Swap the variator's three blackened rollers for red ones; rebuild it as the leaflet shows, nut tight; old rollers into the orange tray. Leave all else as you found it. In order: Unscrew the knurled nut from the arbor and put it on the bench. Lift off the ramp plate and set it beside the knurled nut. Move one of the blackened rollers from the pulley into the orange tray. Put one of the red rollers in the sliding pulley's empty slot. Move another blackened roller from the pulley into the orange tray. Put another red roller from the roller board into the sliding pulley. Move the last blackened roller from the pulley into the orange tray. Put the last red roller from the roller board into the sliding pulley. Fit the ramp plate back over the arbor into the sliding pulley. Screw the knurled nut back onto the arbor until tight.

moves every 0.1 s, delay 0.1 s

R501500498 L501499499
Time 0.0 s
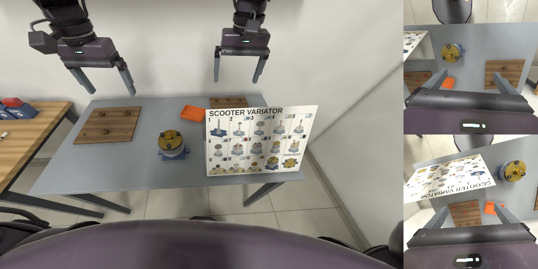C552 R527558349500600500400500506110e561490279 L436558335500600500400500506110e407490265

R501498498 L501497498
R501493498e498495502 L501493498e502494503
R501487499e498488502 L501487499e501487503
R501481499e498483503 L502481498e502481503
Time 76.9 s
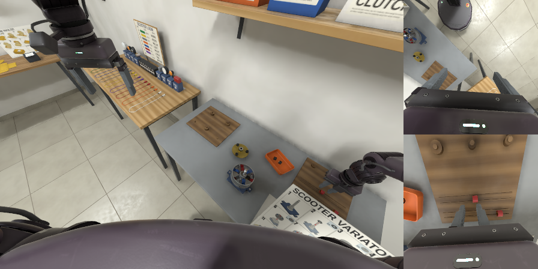C552 R654673298500600500571500429026e630554245 L436558335500600500400500506110e406490265

R501500497500501499500
hold
hold
hold
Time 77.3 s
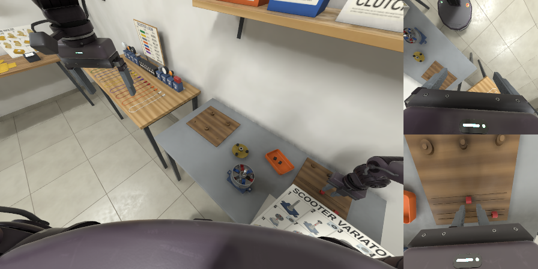C552 R656674295500600500570500429026e630554244 L436558335500600500400500506110e406490265

hold
hold
R498499500
hold
hold
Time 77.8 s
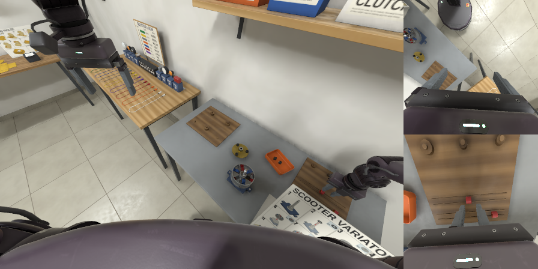C552 R656674295500600500570500429026e630554244 L436558335500600500400500506110e406490265

hold
hold
R499507501
R499514503500501500500
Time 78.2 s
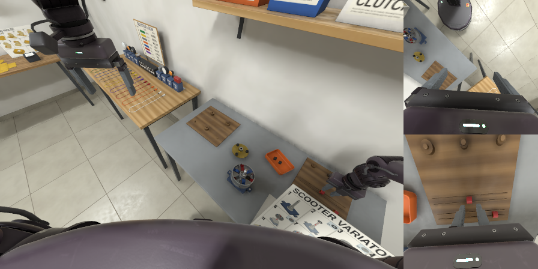C552 R655674296500600500570500429026e630554244 L436558335500600500400500506110e406490265

R499515502
R499512501
R499506500
hold
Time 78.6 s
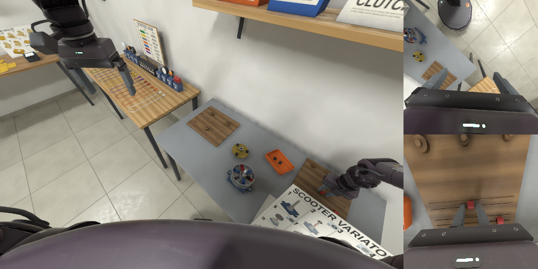C552 R655681296500600500570500428026e629557249 L436558335500600500400500506110e406490265

hold
R499498498500500500485
hold
hold
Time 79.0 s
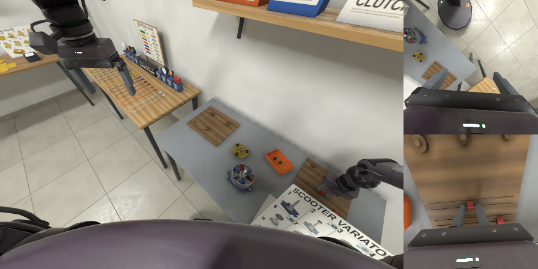C552 R655681297500600500570500428026e629557250 L436558335500600500400500506110e406490265

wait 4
R499499499500500500497
R499499499500500500497
R499499499500500500497
R499499499500500500497
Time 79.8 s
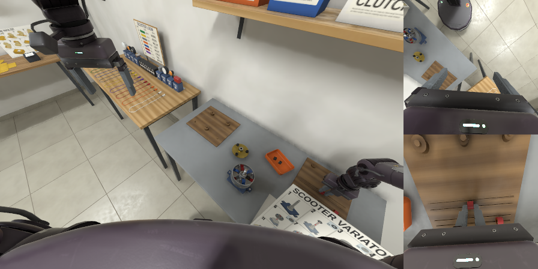C552 R656681297500600500570500428014e629557250 L436558335500600500400500506110e406490265

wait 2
R499499499500500500497
R499499499500500500497
R499499499500500500497
R499499499500500500497
R499499499500500500497
R499494500501500500497
R499486500501500500497
R498477503500501500497
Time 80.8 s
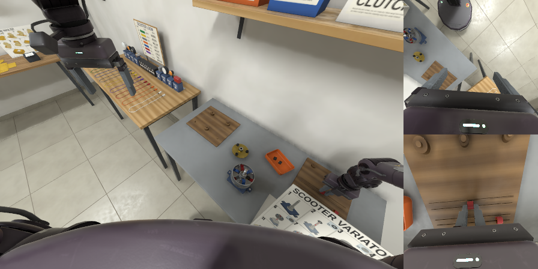C552 R655679297499600500570500428014e629557249 L436558335500600500400500506110e406490265

R496468507500502499497
R487460510500503500500
R475455512500504500500
R465456513499504500500
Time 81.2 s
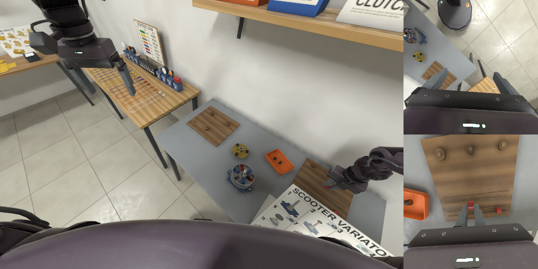C552 R652665301500600501567500426014e630553243 L436558335500600500400500506110e405490265

R459459512499503500500
R454462510500503500500
R451466509500504501500
R448470509499504501500
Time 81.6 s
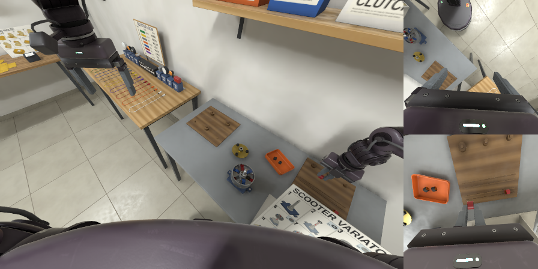C552 R634647306500600501563500422014e631551237 L436558335500600500400500506110e406490265

R446473508499504500500
R445475508500504500500
R444477507500504500500
R443481506500504501500
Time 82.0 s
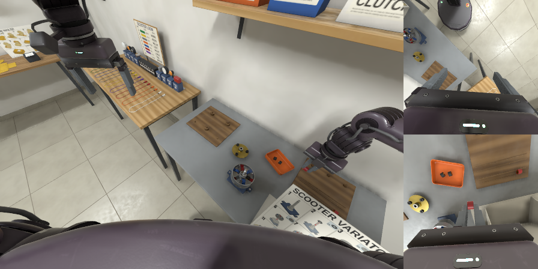C552 R610635310501600500558500418014e631549241 L436558335500600500400500506110e406490265

R442484505500504501500e493491533 Le502500501
R441487504500504500500e490483537
R440490505500504500500e485476543
R440496503500504501500e480478545
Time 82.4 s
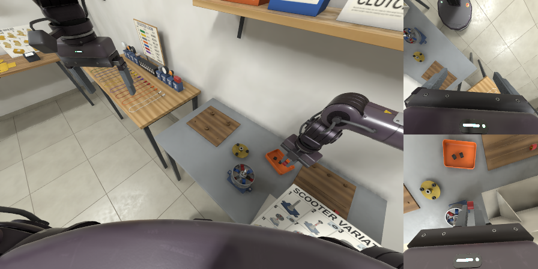C552 R585628313501600500553500415014e629544254 L436558335500600500400500506110e406489265

R440502502500504501500e476481546
R442510499500504501500e470485547
R446519497500503500500
R454528496500503500500
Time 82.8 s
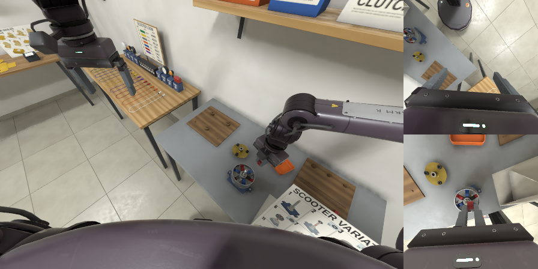C552 R559632313501600500548500412014e618536274 L436558335500600500400500506110e406490265

R464536494500504501500
R476536493501503501500
R487528494501502501500
R494516496
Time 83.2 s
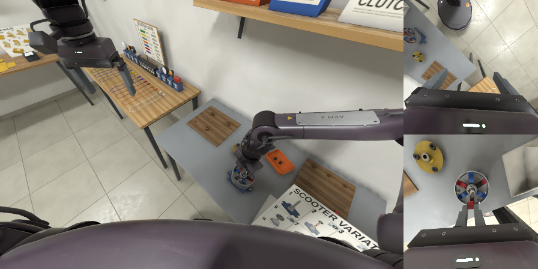C552 R545647311500600500544499410014e607542288 L436558335500600500400500506110e407489264

R499506498
hold
R500499499
hold
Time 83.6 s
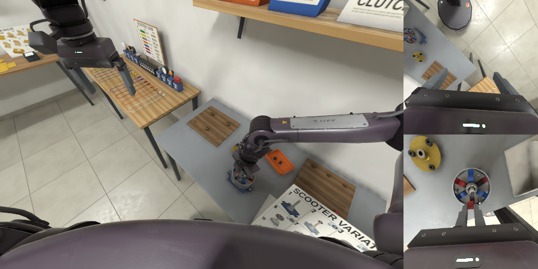C552 R544650311500600500543500410014e606545290 L436558335500600500400500506110e406490264

R500504499
R501513498
R501517498500499500500
R501516498
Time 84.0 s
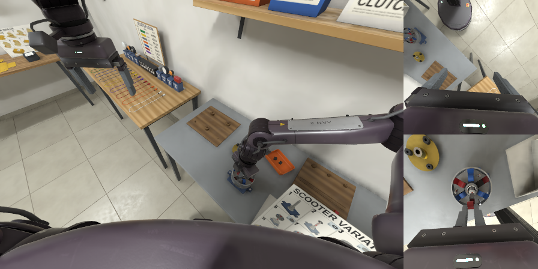C552 R544653311500600500544500410014e605547290 L436558335500600500400500506110e407490265

R501512497500499500497
R501508497500500500497
R501506497501500500497
R501506497
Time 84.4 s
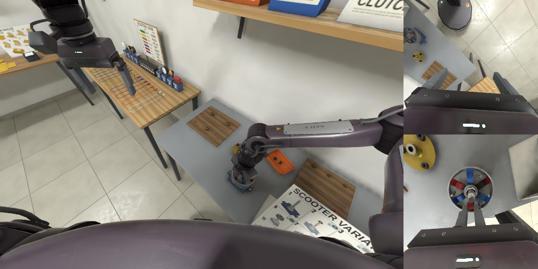C552 R545658310500600500544500410014e605550291 L436558335500600500400500506110e406490264

R501506497500500500500
R501506498500500500497
R501506498500500500497
R501506498
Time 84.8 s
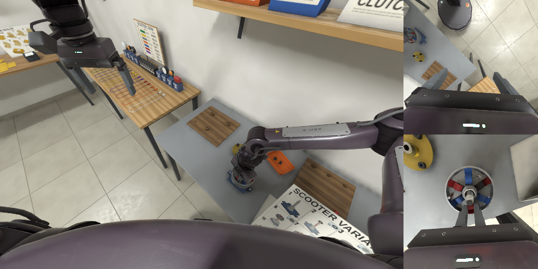C552 R545661310500600500545500410014e604552291 L436558335500600500400500506110e406490264

R500505499500500500497
R500502499500500500497
hold
hold
hold
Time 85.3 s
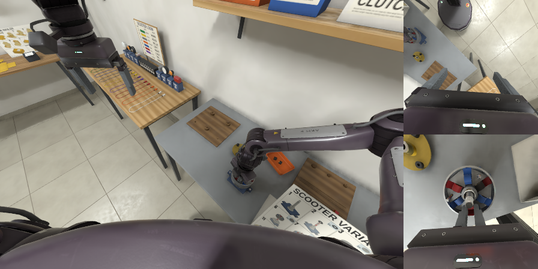C552 R545663309500600500544500410014e604553291 L436558335500600500400500506110e406490264

hold
R501500499
hold
hold
hold
R501499499500500500510
R501499499500500500505
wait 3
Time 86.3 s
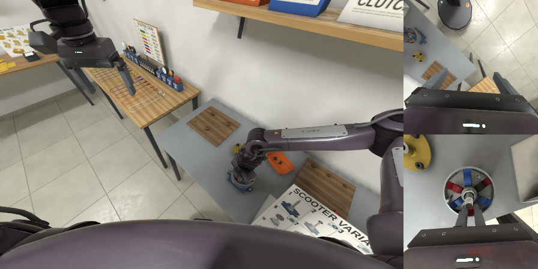C552 R545663309500600500544500410014e604553291 L436558335500600500400500506110e406490264

hold
R499497499
R499492500
R499485502
